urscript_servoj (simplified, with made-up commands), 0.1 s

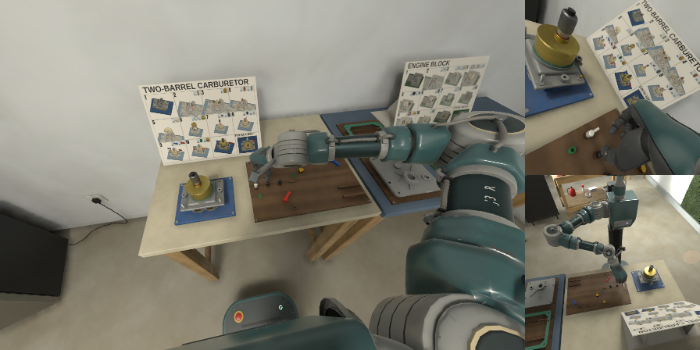R joints 92 52 -105 124 50 -55 54, 490 -78 78, 5 -6 -100, 86 52 1, 10, tips 15 29 124, 15 64 125, 6 43 74, -10 41 66, -21 39 60. Torso joints 685. Base. Head -10 52. Camera 127 -17 551, 60 -11 -79, -17 -98 0
servoj([1.6090, 0.9131, -1.8343, 2.1694, 0.8787, -0.9673, 0.9349])
rq_move(230)
set_thumb([0.015, 0.029, 0.124])
set_index([0.015, 0.064, 0.125])
set_middle([0.006, 0.043, 0.074])
set_ring([-0.010, 0.041, 0.066])
set_little([-0.021, 0.039, 0.060])
set_torso([0.685])
set_base([0.000, 0.000, 0.0000])
set_head([-0.1752, 0.9079])

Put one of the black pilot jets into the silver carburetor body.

servoj([1.5676, 0.9555, -1.8536, 2.1596, 0.8175, -0.9353, 0.9187])
rq_move(231)
set_index([0.015, 0.064, 0.126])
set_ring([-0.010, 0.041, 0.065])
set_little([-0.021, 0.039, 0.059])
set_base([0.000, 0.000, 0.0001])
